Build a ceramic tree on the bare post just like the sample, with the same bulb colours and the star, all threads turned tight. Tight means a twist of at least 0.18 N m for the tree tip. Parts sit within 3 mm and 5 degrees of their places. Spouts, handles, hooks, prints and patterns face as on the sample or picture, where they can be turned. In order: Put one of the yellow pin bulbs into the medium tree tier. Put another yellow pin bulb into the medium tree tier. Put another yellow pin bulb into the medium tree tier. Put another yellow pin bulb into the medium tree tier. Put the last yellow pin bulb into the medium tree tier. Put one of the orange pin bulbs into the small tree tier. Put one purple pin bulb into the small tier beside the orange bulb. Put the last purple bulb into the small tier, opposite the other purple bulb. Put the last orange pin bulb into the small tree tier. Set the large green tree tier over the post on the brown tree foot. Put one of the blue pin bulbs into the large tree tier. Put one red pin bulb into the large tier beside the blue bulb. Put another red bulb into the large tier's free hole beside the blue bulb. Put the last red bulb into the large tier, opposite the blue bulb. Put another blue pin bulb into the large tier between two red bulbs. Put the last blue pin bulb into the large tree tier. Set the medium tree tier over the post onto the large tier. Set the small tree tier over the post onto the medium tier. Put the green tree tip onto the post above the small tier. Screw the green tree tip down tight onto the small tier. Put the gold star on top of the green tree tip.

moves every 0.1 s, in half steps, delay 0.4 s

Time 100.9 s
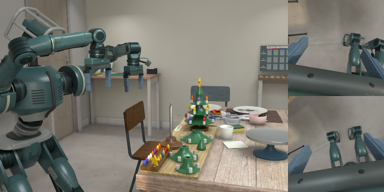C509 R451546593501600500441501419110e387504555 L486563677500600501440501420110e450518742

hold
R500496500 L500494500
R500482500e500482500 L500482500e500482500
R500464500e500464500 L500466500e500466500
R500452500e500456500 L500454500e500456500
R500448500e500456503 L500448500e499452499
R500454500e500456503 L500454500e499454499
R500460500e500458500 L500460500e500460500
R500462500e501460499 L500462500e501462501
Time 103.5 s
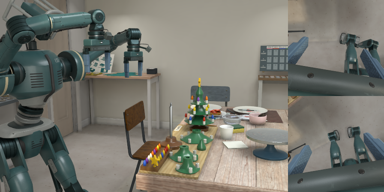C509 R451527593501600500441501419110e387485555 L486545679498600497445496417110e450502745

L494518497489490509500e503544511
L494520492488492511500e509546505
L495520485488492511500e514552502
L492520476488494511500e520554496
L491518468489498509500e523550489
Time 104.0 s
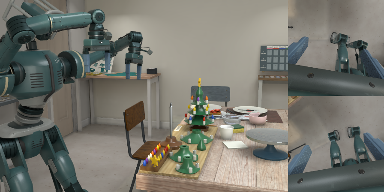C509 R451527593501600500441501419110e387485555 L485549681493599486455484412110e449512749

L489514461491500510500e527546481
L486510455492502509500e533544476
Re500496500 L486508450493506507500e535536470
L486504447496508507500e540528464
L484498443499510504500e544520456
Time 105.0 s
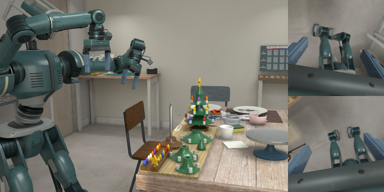C509 R451527593501600500441501419110e387485555 L479555660477593473457465416110e464535739

Re500498500 L482484463509510490500e527470455
L485484465509508490500e522466455
L486484471511506488500e518464459
L489484477512504487500e514462464
L490484481511504488500e510462468
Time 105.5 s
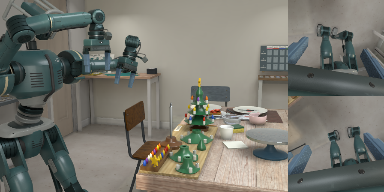C509 R451527593501600500441501419110e387485555 L473552647480596482448474419110e474532725

L492486485511502488500e506462473
L494488489509502490500e503466479
L497490492507500490500e500470482
L498492493507500490500e501476484
L498494496504500493500e499482489
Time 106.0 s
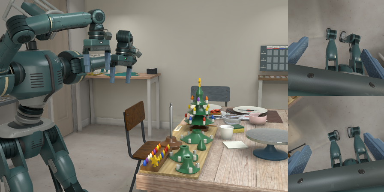C509 R451527593501600500441501419110e387485555 L470547640491599493442489420110e478522714

L497494497504500496500e500488494
hold
hold
hold
hold
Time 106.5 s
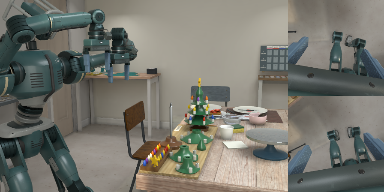C509 R451527593501600500441501419110e387485555 L469545638499600499441499419110e479514709

B501501501
B504505503
B507510506
B511514508
B514518511
B517522513
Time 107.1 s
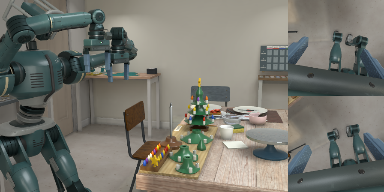C509 R451527593501600500441501419110e387485555 L469545638500600500441500419110e479513709

B519526516
B521529518
B523531519
B525534520
B527536521
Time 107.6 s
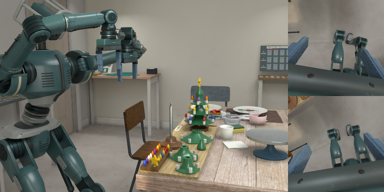C509 R465527600501600500444501417110e400485559 L481545646500600500444500417110e486513716

B528537522
B528537523
B527537523
L500500500 B527537523
B527537522
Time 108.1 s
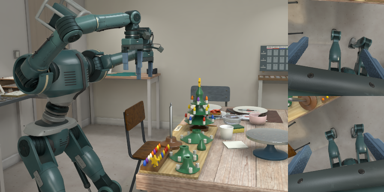C509 R490527616501600500451501413110e428485570 L503545663500600500451500413110e502513732

B526535521
B524533520
B522530518
B520527516
B518524515
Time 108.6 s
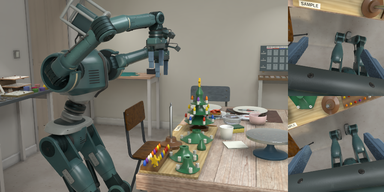C509 R517527635501600500459501409110e459485584 L526545683500600500459500409110e519513752

B515520513
B512516510
B509512507
B506507504
hold
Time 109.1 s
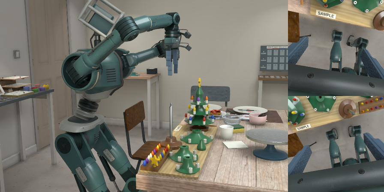C509 R536527652501600500465501406110e482485597 L541545700500600500465500406110e530513769

hold
hold
hold
hold
R501512490500500500460
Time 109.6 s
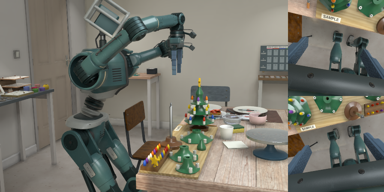C509 R541527656501600500466501406110e490485602 L545545704500600500467500406110e534513775

R500526479500500500460
R501550460500500500460
R501570445500500500460
R501580436500500500460
R499582435500500500460e488534444
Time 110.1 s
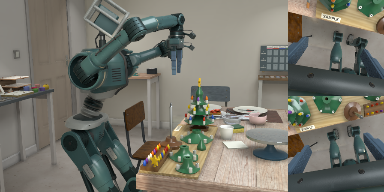C509 R541529655501600500466501406105e490485601 L545545704500600500467500406110e534513775

R496584435500500500460e484534446
R494584435500500500460e484538446
R488586436500500500460e480538447
R481586437
R474584442
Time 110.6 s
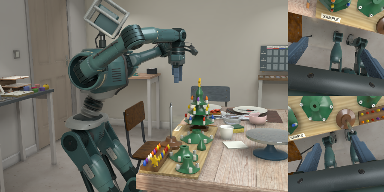C509 R541549639501600500466501406060e488493587 L545545704500600500466500406110e534513775

R470584444
R464586447
R463588451e471536463
R468592461e479538470
R474596469e489542479
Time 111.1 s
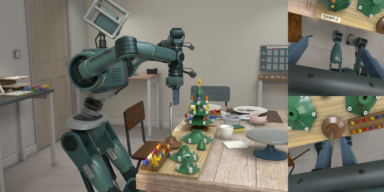C509 R536573622501600500466501406016e482504572 L545545704500600500467500406110e534513775

R483590480e499542489
R491578489e508534500
R497554495e509524502
R500532497
R501514499
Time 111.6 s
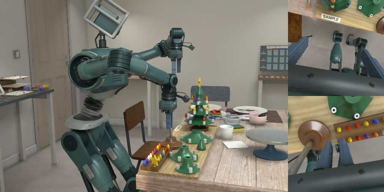C509 R527598611501600500466501406015e476516563 L545545704500600500467500406110e534513775

R500504500500498500500
hold
hold
R499518499
R497536500
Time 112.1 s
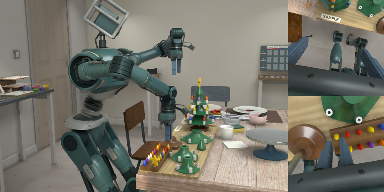C509 R527609609501600500467501406015e477522563 L545545704500600500467500406110e534513775

R497542500
R500538500
R500528500
R500516500
R500506500
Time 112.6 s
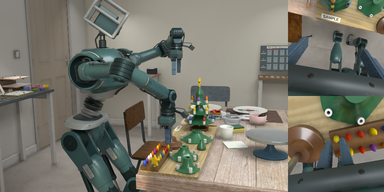C509 R526614610501600500467501406015e478524563 L545545704500600500467500406110e534513775

hold
R500500500500500500494
hold
R500500500500500500495
hold
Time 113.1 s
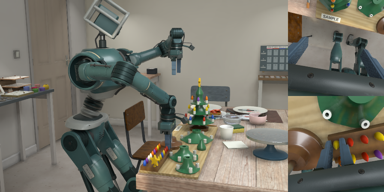C509 R526620610501600500467501406015e479528564 L545545704500600500466500406110e534513775

R500500500500500500496
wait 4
R500482500
R503466500
R517458493
R536460484
R560464475
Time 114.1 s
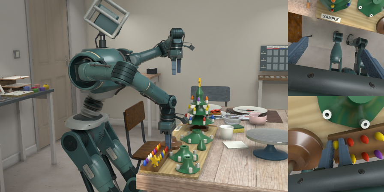C509 R526619610501600500467500406012e479528564 L545545704500600500467500406110e534513775

R578470470e524488521
R583474467
R580476467
R568486472
R551496479
